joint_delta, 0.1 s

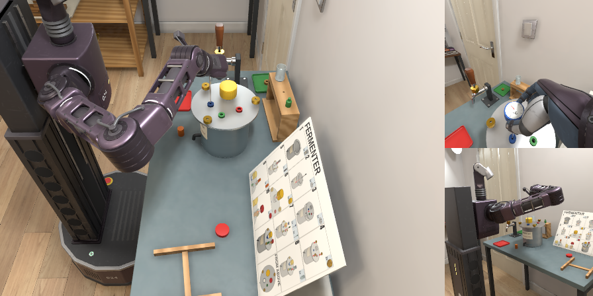R joints 112 50 -93 121 -85 47 -111, 439 -7 1066, -20 55 -81, 94 34 -1, 21, tips 12 16 104, 13 61 105, 5 38 53, -9 34 48, -18 34 44. Torso joints 585. Base. Camera 453 -858 1722, 2 65 -76, 100 -2 1

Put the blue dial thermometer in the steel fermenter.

R495500497503492496503485t501512498i501488497m500500500r500500500l500500500 B500500500
